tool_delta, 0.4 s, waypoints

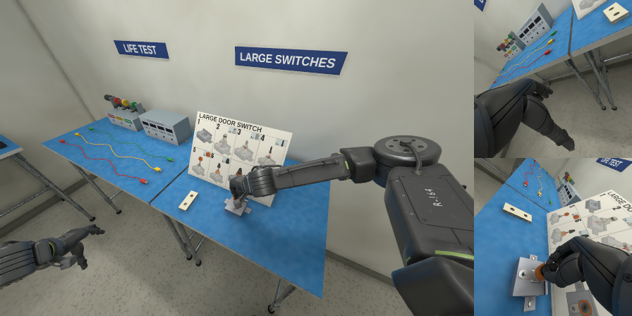R -2 491 357, -1 100 6, -57 -5 82, 8, tips 12 28 104, 19 50 105, 4 49 104, -9 36 47, -18 35 43. L -453 530 192, 0 100 0, 17 0 -99, 81, tips 13 10 103, 18 -89 104, 3 -90 105, -11 -90 102, -24 -88 86. Base. Head -10 40. Camera 566, 0 65 76, 100 1 0

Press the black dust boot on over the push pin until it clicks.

R500498515501500500492t504526489i498486494m500488495r500500500l500500500 L500499500500500500500 B500500500 E500500
